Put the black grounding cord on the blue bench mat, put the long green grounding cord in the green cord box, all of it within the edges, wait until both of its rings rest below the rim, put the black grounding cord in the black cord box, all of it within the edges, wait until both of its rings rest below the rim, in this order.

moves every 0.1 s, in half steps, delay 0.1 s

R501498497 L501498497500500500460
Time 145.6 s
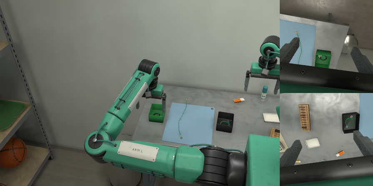C537 R621696502500600500403500525110e699647449 L502715502501600500403501526110e456693429

R513498490 L501502502500504500460
R530498480 L504506509500512500460e506514513
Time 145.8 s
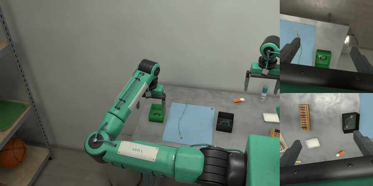C537 R621696502500600500403500525110e698647449 L502715502501600500404501526095e456693429

R550498466 L506514519500520500474e513520523
R568498456 L509520529501528502500e519528531
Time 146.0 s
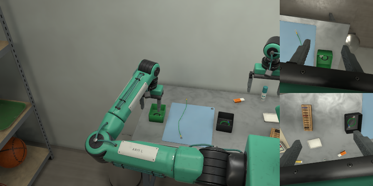C537 R625696500500600500403500525110e702647448 L502716504501600499405501532058e457694430

R566498457 L509526535501534502500e516516530
R550500466 L509528538500536500500e515510528
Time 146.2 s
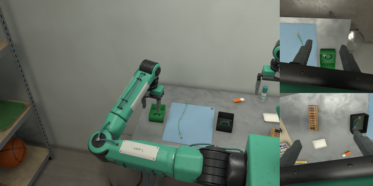C537 R633696495500600500403500525110e710647445 L504719508500600499410501543058e458697433

R528498479 L507526539502538499500e515506528
R511498491 L507528539502538499500e515504528
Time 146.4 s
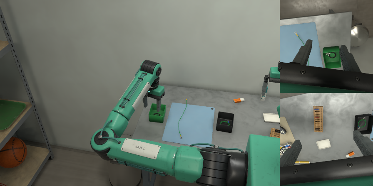C537 R638696492500600500403500525110e717647441 L504723514501600499419501558058e460698437

L508528541501536502500
L509526540501536502500
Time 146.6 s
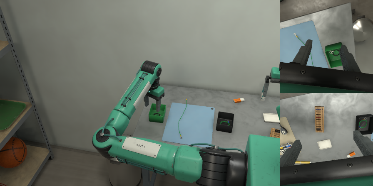C537 R638696492500600500403500525110e717647441 L504726517500600499425501566058e461698438

R501498497 L511526539500536500500
L509528538502536499500
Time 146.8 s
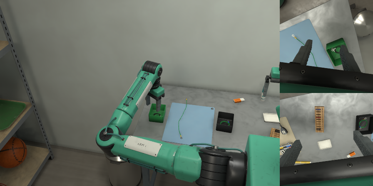C537 R638696492500600500403500525110e717647441 L506730523500600499438501578058e465702444

L509528538502538499500
L509526540501538502500
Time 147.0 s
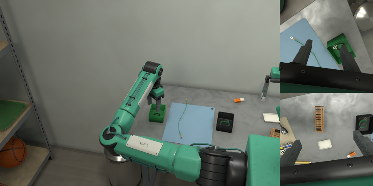C537 R638696492500600500403500525110e717647441 L506733526501600499447501585058e466703445

L509526540501536502500
L509528540502536499500
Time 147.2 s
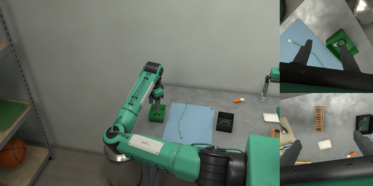C537 R638696492500600500403500525110e717647441 L507737532500600499463501593058e471706451

R503498497 L509528538502538499500
L509526538501538502500
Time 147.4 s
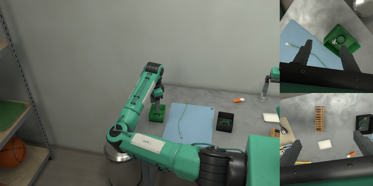C537 R638696492500600500403500525110e717647441 L508739536501600499473501596058e472707452

L509526540501536502500
L509526540503536501500
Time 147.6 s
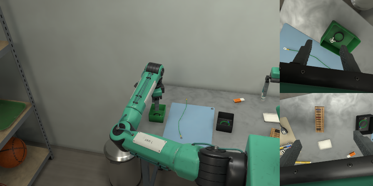C537 R638696491500600500403500525110e717647441 L509742540500600499487501599058e475708455

L509526538502536499500
L508524536502534499500
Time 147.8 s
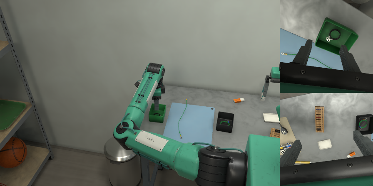C537 R638696492500600500403500525110e717647441 L510746545500600500501500600058e478710458

L509520529501528502500
L505514522501520502500
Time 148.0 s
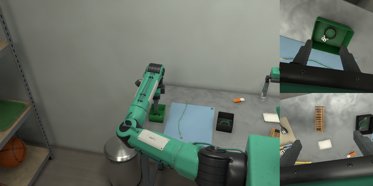C537 R638696492500600500403500525110e717647441 L511749549500600499516501599058e483711462

L503506512502512499500
hold
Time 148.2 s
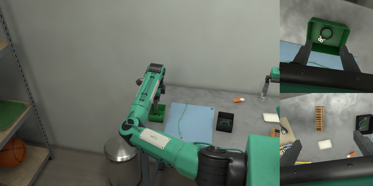C537 R638696492500600500403500525110e717647441 L511750551500600500520500598058e484711463

hold
L501496497501500502500
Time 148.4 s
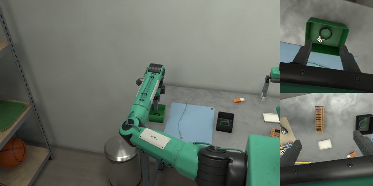C537 R638696492500600500403500525110e717647441 L511751551500600500521500598058e484711463

hold
hold
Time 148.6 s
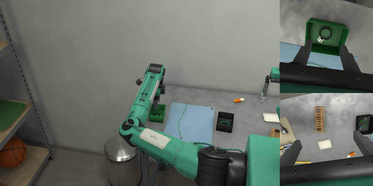C537 R638696491500600500403500525110e717647441 L511750551500600500521500598058e484711463

hold
L502496495
R502498495
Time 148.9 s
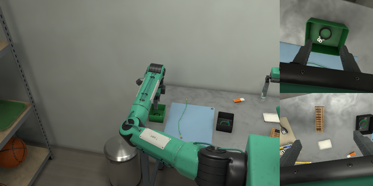C537 R638696492500600500403500525110e717647441 L511750551500600500521500598058e484711463

L502496495
R503496497
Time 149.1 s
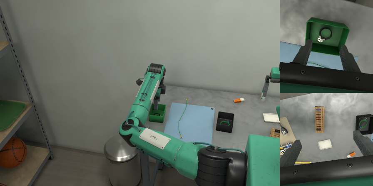C537 R638696491500600500403500525110e717647441 L511750551500600500521500598058e484711463

L501496497
hold
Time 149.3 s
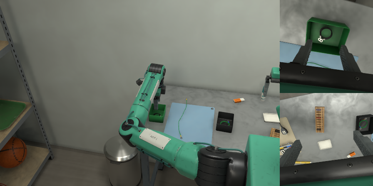C537 R638695491500600500403500525110e717647441 L511750551500600500521500598058e484711463

L501500497500500500491
L503514497
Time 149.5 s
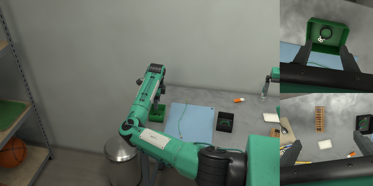C537 R638695491500600500403500525110e717647441 L511750551500600500521500598058e484711463

L502530495
L502544495
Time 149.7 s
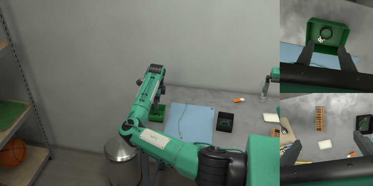C537 R638695491500600500403500525110e717647441 L511752551500600500521500598049e484711463

L501550497
L501550497
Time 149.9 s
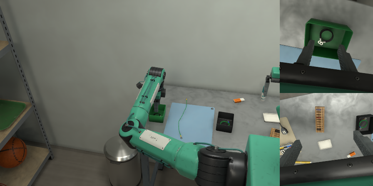C537 R638695491500600500403500525110e717647441 L511758550500600500521500598049e484714462

L501546497
L501536497
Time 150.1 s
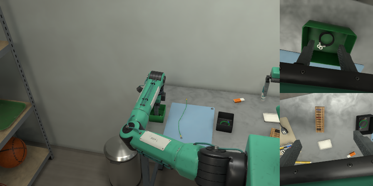C537 R638695491500600500403500525110e717647441 L511764550500600500521500598049e484716461

L501526497
L501520497
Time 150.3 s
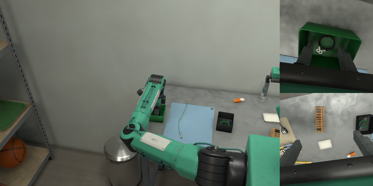C537 R638695491500600500403500525110e717647441 L511768551500600500521500598049e485717461

L501518497
hold
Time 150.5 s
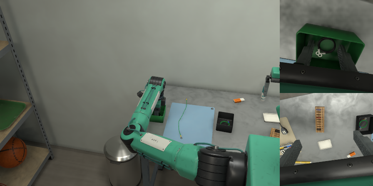C537 R638695491500600500403500525110e717647441 L511770550500600500521500598049e485718461

hold
hold
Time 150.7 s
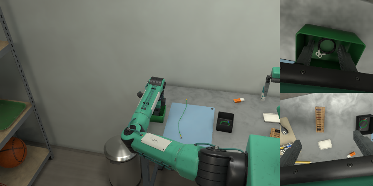C537 R639695491500600500403500525110e717647441 L511770550500600500521500598049e485718461

hold
L501500497
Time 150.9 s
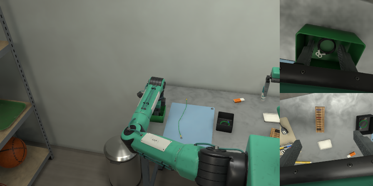C537 R638695491500600500403500525110e717647441 L511770550500600500521500598049e485718461

L501494497
L501492497
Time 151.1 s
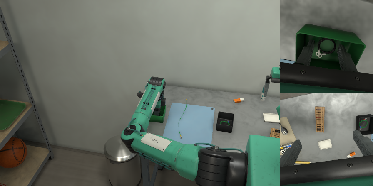C537 R638695491500600500403500525110e717647441 L511770550500600500521500598049e485718461

hold
R502498495
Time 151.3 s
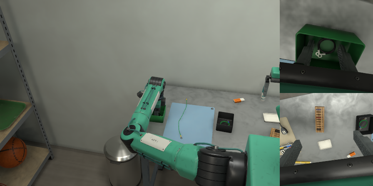C537 R638695491500600500403500525110e717647441 L511770550500600500521500598049e485718461

hold
L502496499500500500460
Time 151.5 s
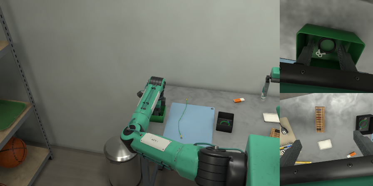C537 R638695491500600500403500525110e717647441 L511769550500600500521500598049e484718461

L502498499500500500460
L501498497500500500460
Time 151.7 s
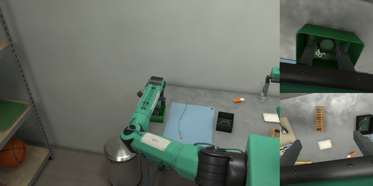C537 R638695491500600500403500525110e717647441 L511769551500600500521500598032e485718461

L501498497500500500490
L501498497500500500495
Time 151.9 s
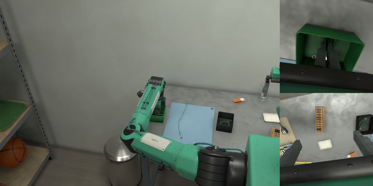C537 R638695491500600500403500525110e717647441 L511769550500600500521500598009e485718461

hold
hold
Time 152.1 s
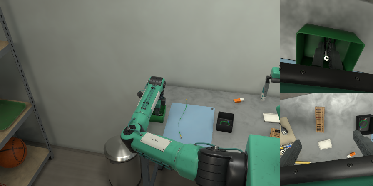C537 R638695491500600500403500525110e717647441 L511769550500600500521500598004e485718461

hold
L501486497
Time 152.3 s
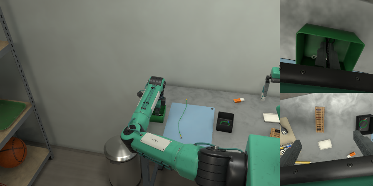C537 R638695491500600500403500525110e717647441 L511769550500600500521500598003e485718461

L501468497
L501440497
